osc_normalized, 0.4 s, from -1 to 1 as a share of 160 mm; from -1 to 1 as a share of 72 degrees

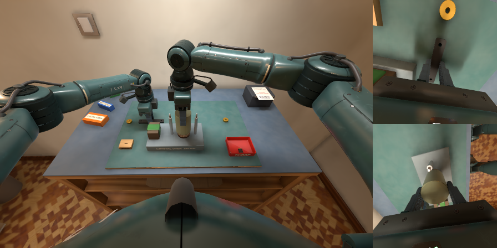R 484 2 149, 0 1 -100, -100 1 0, 59. L 589 155 27, 0 0 -100, 100 -1 0, 21. Base. Head -1 46. Camera 110 -2 497, 69 -2 -72, -2 -100 0

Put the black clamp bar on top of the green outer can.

[-0.002, 0.001, -0.141, 0.000, 0.000, 0.000, 0.04, -0.004, 0.000, 0.128, 0.000, 0.000, 0.000, 0.99, 0.000, 0.000, 0.000, 0.000, 0.000]
